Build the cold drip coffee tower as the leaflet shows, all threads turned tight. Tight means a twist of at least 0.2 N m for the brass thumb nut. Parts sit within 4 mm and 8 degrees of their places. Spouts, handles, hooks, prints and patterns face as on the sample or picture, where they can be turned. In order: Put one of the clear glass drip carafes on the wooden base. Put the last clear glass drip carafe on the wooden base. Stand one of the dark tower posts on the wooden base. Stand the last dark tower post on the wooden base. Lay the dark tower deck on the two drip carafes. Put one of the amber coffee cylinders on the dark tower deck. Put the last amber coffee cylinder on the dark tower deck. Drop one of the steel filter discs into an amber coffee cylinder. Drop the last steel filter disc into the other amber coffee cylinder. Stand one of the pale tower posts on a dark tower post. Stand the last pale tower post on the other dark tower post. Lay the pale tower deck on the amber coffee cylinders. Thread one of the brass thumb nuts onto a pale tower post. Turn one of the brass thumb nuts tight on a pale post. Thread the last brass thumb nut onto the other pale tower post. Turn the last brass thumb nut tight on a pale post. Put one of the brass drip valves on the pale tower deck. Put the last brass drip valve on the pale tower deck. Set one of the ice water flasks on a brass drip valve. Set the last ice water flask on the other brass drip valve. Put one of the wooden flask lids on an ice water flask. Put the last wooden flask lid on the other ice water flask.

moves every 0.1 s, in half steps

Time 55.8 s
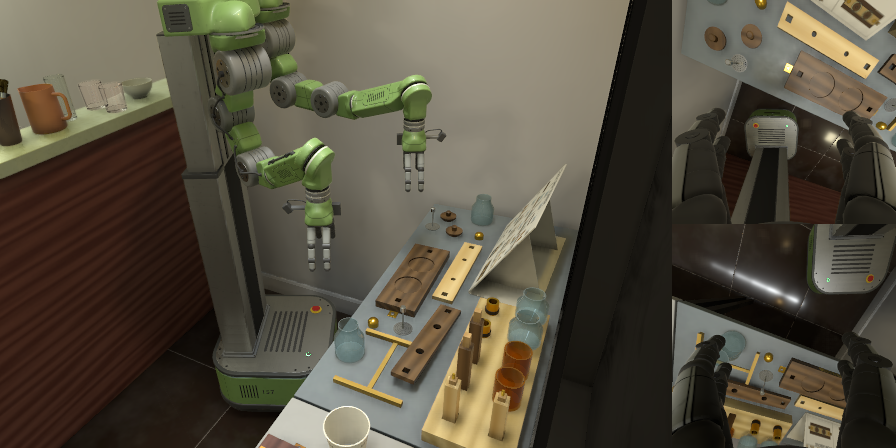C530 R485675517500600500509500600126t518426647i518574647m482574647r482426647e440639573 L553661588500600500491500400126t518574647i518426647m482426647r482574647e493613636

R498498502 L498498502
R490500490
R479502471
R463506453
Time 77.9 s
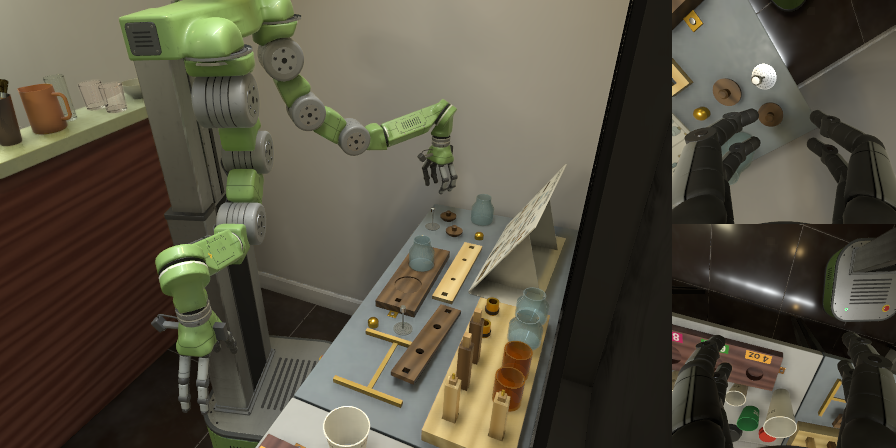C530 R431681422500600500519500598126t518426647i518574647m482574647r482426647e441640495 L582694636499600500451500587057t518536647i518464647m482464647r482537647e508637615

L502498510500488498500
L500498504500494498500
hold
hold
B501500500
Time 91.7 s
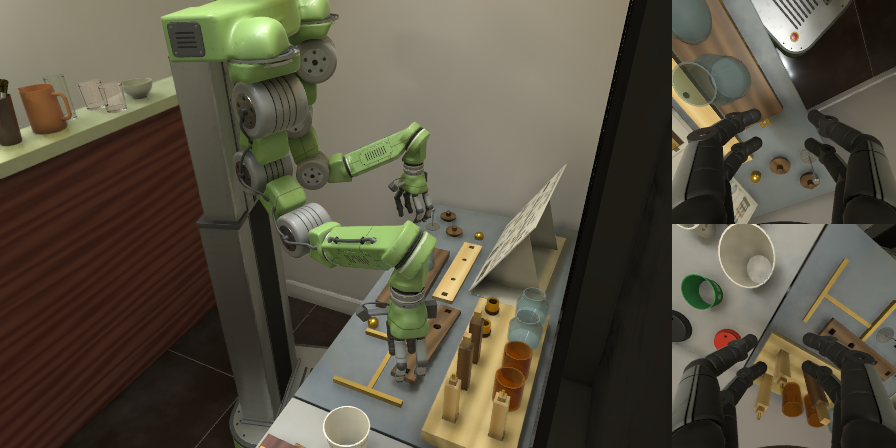C530 R528676422499600500492500600048t518465647i518529647m482529647r482471647e479636477 L553695590500600499449501586051t519534646i518466646m482466646r482533646e478651588

R591488558500488496500t500504499i500490498m500490498r500510498 L489514608
R586490562500488496500t500513496i500475492m500475492r500525492 L483512608
R582490566502488498500t500501500i500499500m500499500r500501500 L479512606
R578490570502490498500t500511498i500492497m500492497r500508497 L473512603
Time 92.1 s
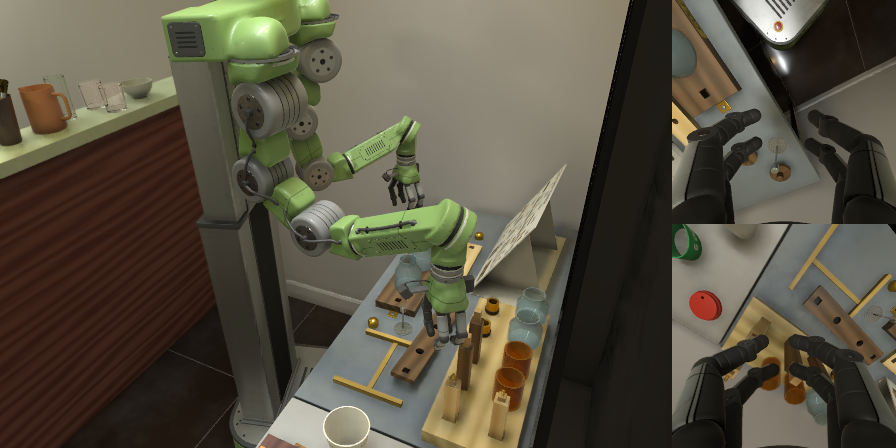C530 R545675434500600500484500599021t518476644i518513643m482513643r482487643e487635477 L550697610500600499449501586051t519534646i518466646m482466646r482533646e480651585

R576492574500490498500t500497502i500514504m500514504r500486504 L469512603
R572492578500488498500 L465512603
R566494578502490498500i500510503m500510503r500490503 L461512601
R552498565502492498500 L455512599
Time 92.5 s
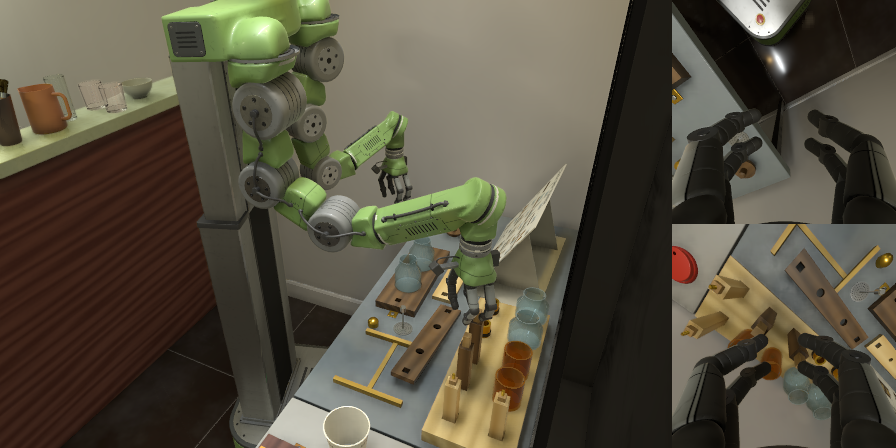C530 R564673452500600500475500597034t518475646i518525646m482525646r482475646e496634479 L543700635500600499449501586051t519534646i518466646m482466646r482533646e485651586

R537506547500494498500 L452512597
R517530524500496500500 L448510595
R506552508 L446510589
R500566500 L450508577
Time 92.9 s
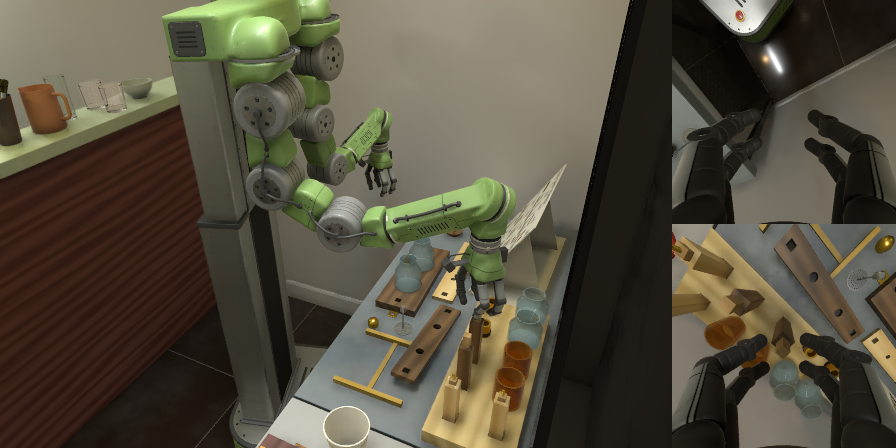C530 R569679459499600500472500596035t518474646i518526647m482526647r482474647e499637481 L532703655501600499449501586051t519534646i518466646m482466646r482533646e489651592

R498566498 L461506559
R496548500 L471504541
R496528500500500498500 L481502524
L492500510
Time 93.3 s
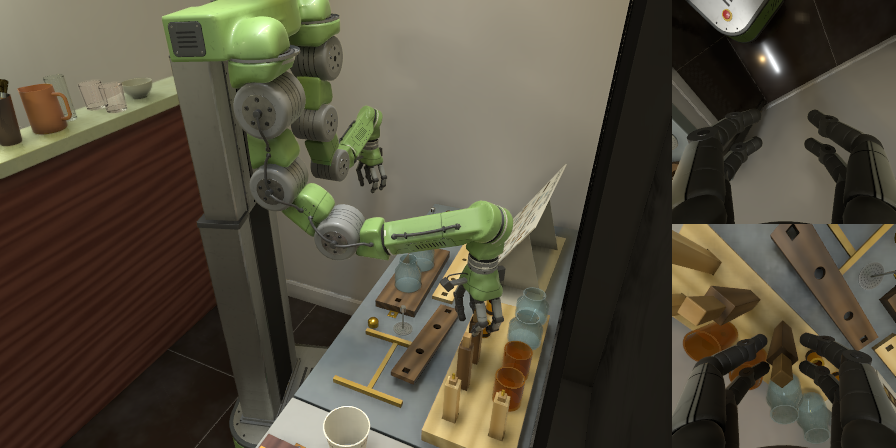C530 R569690459500600500472500596036t518474646i518526647m482526647r482474647e497641482 L525704664500600500449501586051t519534646i518466646m482466646r482533646e491651596

R498502498
hold
hold
hold
hold
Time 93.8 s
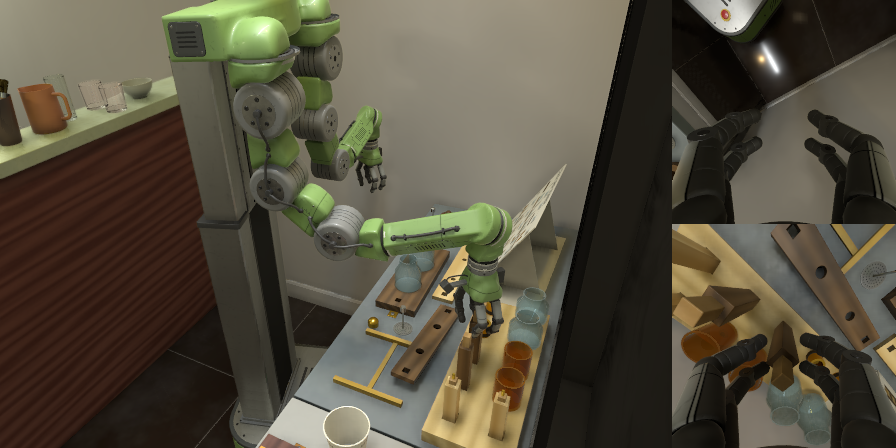C530 R569691459500600500472500596036t518474646i518526647m482526647r482474647e497641482 L525704665500600500449500586051t519534646i518466646m482466646r482533646e491651596

R498500498 L498498498
hold
R498498498
R498498498
hold
Ri500499500m500499500r500501500
Rt500504500i500495500m500495500r500505500
hold
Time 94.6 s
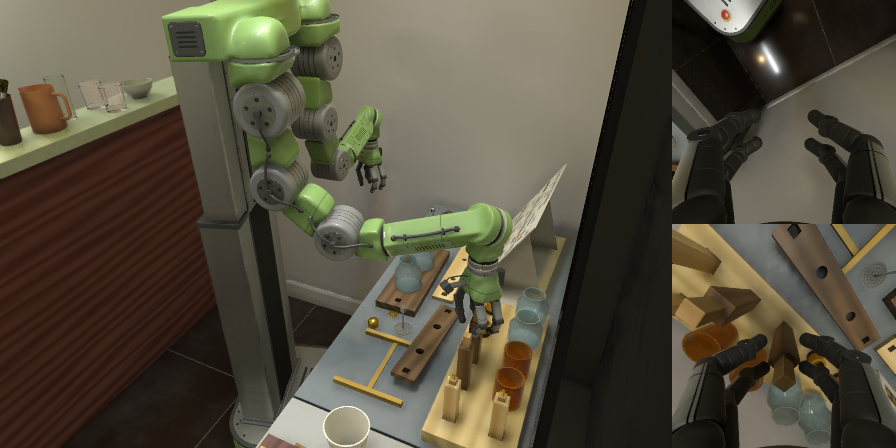C530 R569691458500600500472500596034t518475646i518525647m482525647r482475647e497641481 L525704664500600500449500586051t519534646i518466646m482466646r482533646e491651596

Rt500504500i500495500m500495500r500505500
Rt500504500i500495500m500495500r500505500
Rt500504500i500495500m500495500r500505500
Rt500504500i500495500m500495500r500505500
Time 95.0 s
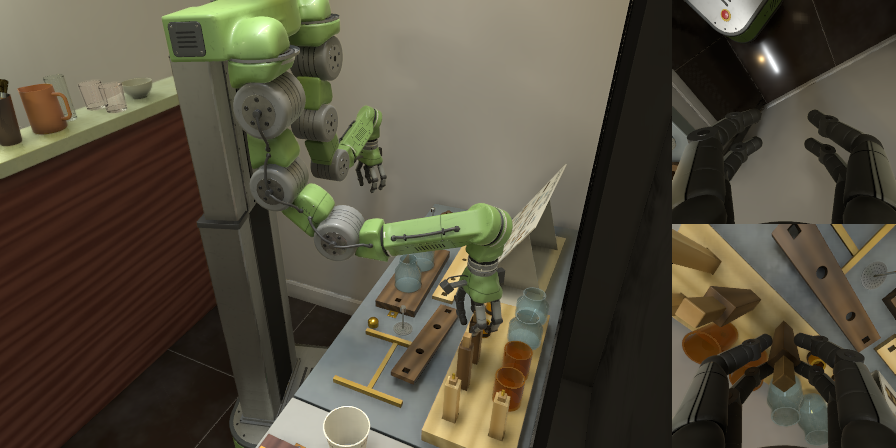C530 R569691458500600500472500596022t518481646i518518647m482518647r482482647e497641481 L525704664500600500449500586051t519534646i518466646m482466646r482533646e491651596

Rt500504500i500495500m500495500r500505500
Rt500504500i500495500m500495500r500505500
Rt500504500i500495500m500495500r500505500
Rt500504501i500495500m500495500r500505500
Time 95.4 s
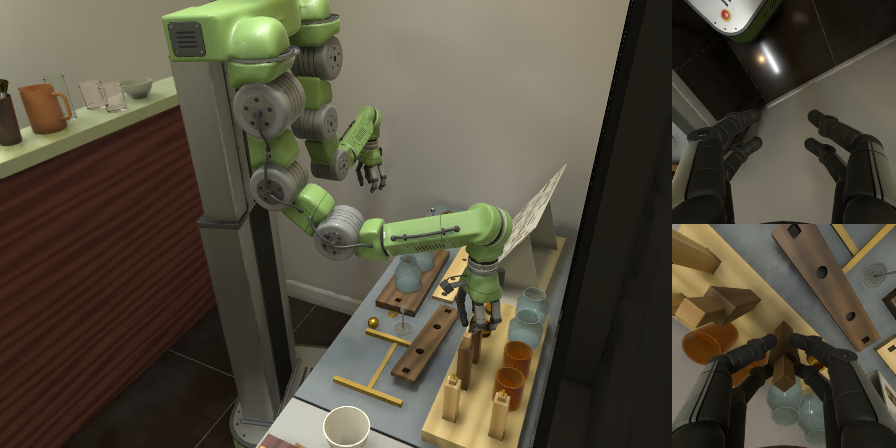C530 R569691458500600500472500596011t518486646i518513647m482513647r482487647e497641481 L525704664500600500449500586051t519534646i518466646m482466646r482533646e491651596

Rt500504501i500495500m500495500r500506500
Rt500505500i500495500m500494500r500506500
Rt500506500i500494500m500497500r500501500
Rt500502499i500498499m500497499r500503499
